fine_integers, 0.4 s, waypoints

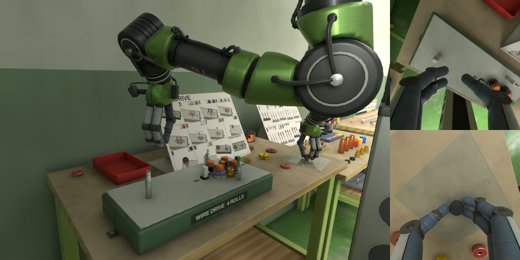R 156 -448 25, -1 1 -100, -81 59 1, 21, tips 0 -18 145, 12 22 146, -12 19 147. L 349 206 193, 0 0 -100, 28 -96 0, 22, tips 0 20 146, 12 -19 146, -12 -20 147. Base. Camera -65 609 360, 59 -77 -24, -79 -62 3
15552,-44813,2486,14179,-28005,-120,2095,0,-1765,14522,1152,2158,14613,-1152,1923,14699,34911,20601,19331,-31077,-4450,12,2222,0,1997,14561,1152,-1912,14632,-1152,-1959,14688,0,0,0

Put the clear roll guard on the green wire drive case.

16092,-44500,3433,14649,-27713,-9,320,0,-885,14189,1152,1401,14493,-1152,989,14480,34937,20556,19333,-31024,-4461,72,2175,0,1990,14565,1152,-1875,14674,-1152,-1951,14693,43,25,0
